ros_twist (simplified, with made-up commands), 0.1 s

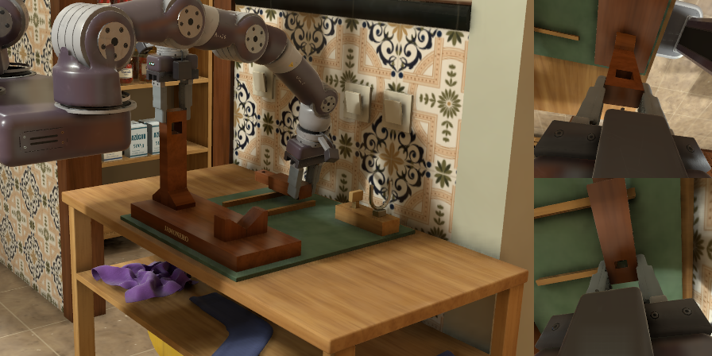R 624 -75 931, 6 25 -97, 100 -3 6, 38. L 354 31 1109, 0 0 -100, -100 1 0, 48. Base. Camera -572 -1383 1445, 62 74 -27, 77 -64 3

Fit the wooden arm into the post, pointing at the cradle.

right_twist: {linear: {x: -0.135, y: -0.066, z: 0.113}, angular: {x: 0.03, y: 0.15, z: 0.04}}
right_gripper: {position: 0.024}
left_twist: {linear: {x: 0.000, y: 0.000, z: 0.000}, angular: {x: 0.00, y: 0.00, z: 0.00}}
left_gripper: {position: 0.034}
cmd_vel: {linear: {x: 0.000, y: 0.000}, angular: {z: 0.00}}
